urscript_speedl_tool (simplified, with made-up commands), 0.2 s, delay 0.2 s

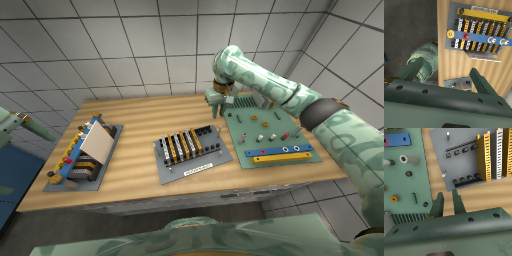R 109 392 372, 2 100 -6, -96 1 -28, 21. L -363 269 115, 0 100 1, 8 -1 100, 110. Base. Camera 517, 0 79 61, 100 0 0

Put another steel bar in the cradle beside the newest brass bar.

right: speedl(in_tool([-0.112, -0.259, 0.003, 0.00, -0.37, 0.20]), a=5)
right: rq_move(206)
left: speedl(in_tool([0.000, 0.000, 0.000, 0.00, 0.00, 0.00]), a=5)
left: rq_move(0)
set_base([0.000, 0.000, 0.00])
